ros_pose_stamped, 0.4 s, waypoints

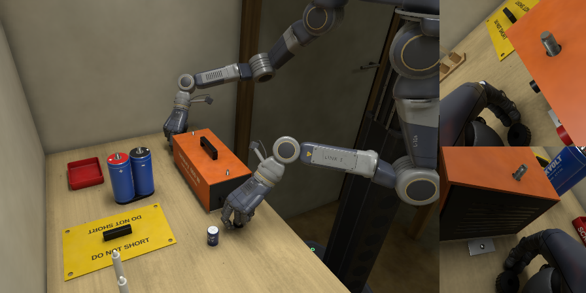R 545 -264 17, 0 0 -100, 45 89 0, 38, tips 15 20 124, 24 73 125, 6 73 125, -10 40 63, -22 39 56. L 402 153 18, 0 0 -100, -95 -31 0, 39, tips 15 -20 124, 24 -74 125, 6 -74 125, -10 -41 64, -22 -40 57. Base. Camera 563 734 611, -15 -85 -51, -99 16 3
right_pose: {position: {x: 0.5453, y: -0.2644, z: 0.0174}, orientation: {x: 0.234, y: 0.972, z: -0.001, w: 0.002}}
right_gripper: {position: 0.0379}
right_thumb: {thumb_x: 0.0146, thumb_y: 0.0204, thumb_z: 0.1240}
right_index: {index_x: 0.0237, index_y: 0.0733, index_z: 0.1251}
right_middle: {middle_x: 0.0063, middle_y: 0.0734, middle_z: 0.1253}
right_ring: {ring_x: -0.0096, ring_y: 0.0401, ring_z: 0.0630}
right_little: {little_x: -0.0217, little_y: 0.0393, little_z: 0.0559}
left_pose: {position: {x: 0.4022, y: 0.1532, z: 0.0183}, orientation: {x: -0.809, y: 0.588, z: 0.002, w: 0.001}}
left_gripper: {position: 0.0388}
left_thumb: {thumb_x: 0.0151, thumb_y: -0.0201, thumb_z: 0.1243}
left_index: {index_x: 0.0238, index_y: -0.0739, index_z: 0.1252}
left_middle: {middle_x: 0.0064, middle_y: -0.0741, middle_z: 0.1254}
left_ring: {ring_x: -0.0101, ring_y: -0.0414, ring_z: 0.0635}
left_little: {little_x: -0.0217, little_y: -0.0400, little_z: 0.0571}
base: {forward: 0.0000, left: 0.0000, turn_left: 0.000}

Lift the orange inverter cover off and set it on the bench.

right_pose: {position: {x: 0.5479, y: -0.2649, z: 0.0612}, orientation: {x: 0.306, y: 0.952, z: -0.001, w: 0.002}}
right_gripper: {position: 0.0381}
right_thumb: {thumb_x: 0.0147, thumb_y: 0.0206, thumb_z: 0.1240}
right_index: {index_x: 0.0237, index_y: 0.0734, index_z: 0.1250}
right_middle: {middle_x: 0.0063, middle_y: 0.0731, middle_z: 0.1252}
right_ring: {ring_x: -0.0096, ring_y: 0.0401, ring_z: 0.0649}
right_little: {little_x: -0.0213, little_y: 0.0393, little_z: 0.0586}
left_pose: {position: {x: 0.4054, y: 0.1425, z: 0.1068}, orientation: {x: -0.809, y: 0.588, z: 0.001, w: 0.001}}
left_thumb: {thumb_x: 0.0153, thumb_y: -0.0203, thumb_z: 0.1243}
left_index: {index_x: 0.0238, index_y: -0.0740, index_z: 0.1252}
left_middle: {middle_x: 0.0063, middle_y: -0.0742, middle_z: 0.1253}
left_ring: {ring_x: -0.0097, ring_y: -0.0408, ring_z: 0.0651}
left_little: {little_x: -0.0217, little_y: -0.0397, little_z: 0.0591}
base: {forward: -0.0001, left: -0.0001, turn_left: 0.000}
